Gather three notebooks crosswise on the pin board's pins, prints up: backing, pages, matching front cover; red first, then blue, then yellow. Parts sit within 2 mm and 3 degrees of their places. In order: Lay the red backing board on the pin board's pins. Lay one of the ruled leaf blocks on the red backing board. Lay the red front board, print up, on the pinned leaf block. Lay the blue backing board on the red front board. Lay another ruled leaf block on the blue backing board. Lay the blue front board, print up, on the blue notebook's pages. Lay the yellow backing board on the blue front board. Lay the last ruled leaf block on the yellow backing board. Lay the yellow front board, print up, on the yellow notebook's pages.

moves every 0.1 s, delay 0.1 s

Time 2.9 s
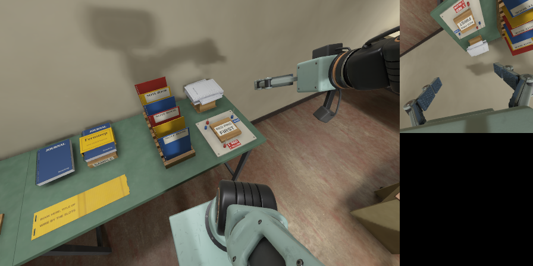C553 R557566347486563577402504479138e521510220 E480552

hold
B500499500
B501497500
B501494500
B502490500
B502486500
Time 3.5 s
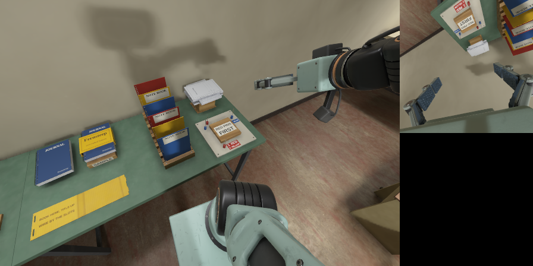C553 R557566347486563577402504479138e521510220 E480552

B503483500
B503481499
B504478499
B504475500
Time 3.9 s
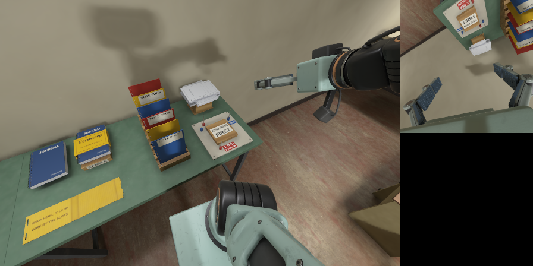C553 R557566347486563577402504479138e521510220 E480552

B505473500
B505471500
B506468499
B506466499
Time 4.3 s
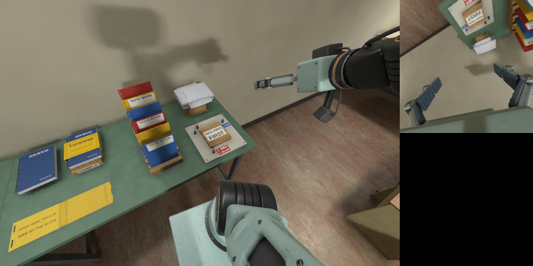C553 R557566347486563577402504479138e521510220 E480552

B506465499
B506464500
B507463500
B507461500
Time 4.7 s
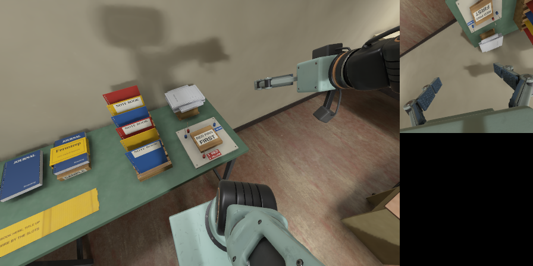C553 R557566347486563577402504479138e523510221 E480552

B507460499
B507460499
B507461499
B507461500
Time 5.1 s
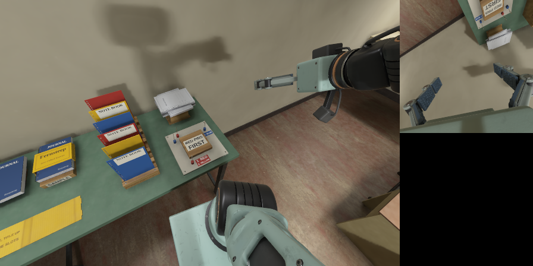C553 R557566347486563577402504479138e521510220 E480552

B506462500
B506462499
B506463499
B507465499
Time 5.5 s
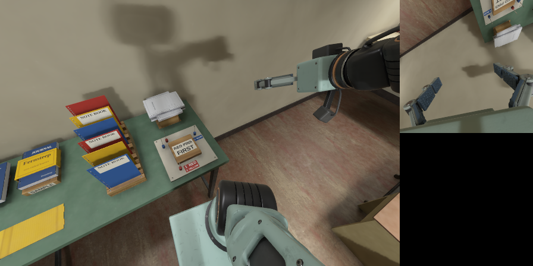C553 R557566347486563577402504479138e521510220 E480552

B506467500
B506468500
B505470500
B505472499
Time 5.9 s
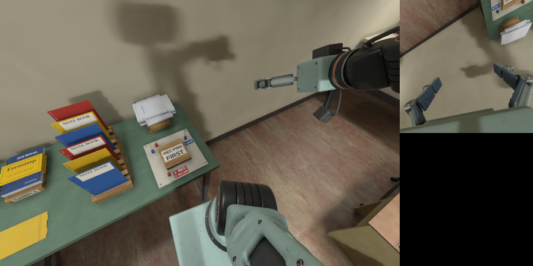C553 R557566347486563577402504479138e521510220 E480552

B504475499
B504477500
B503480500
B503483500
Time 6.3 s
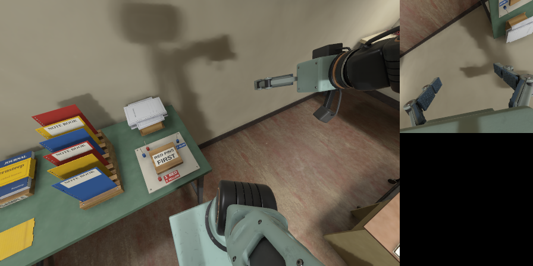C553 R557566347486563577402504479138e521510220 E480552

B503487500
B502490500
B501493499
B500496500
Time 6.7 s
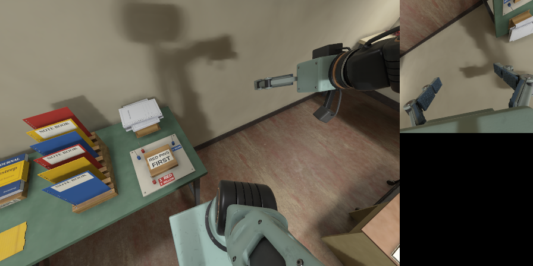C553 R557566347486563576402504479138e521510219 E480552

B500498501
B501497502
B502495504
B502491508
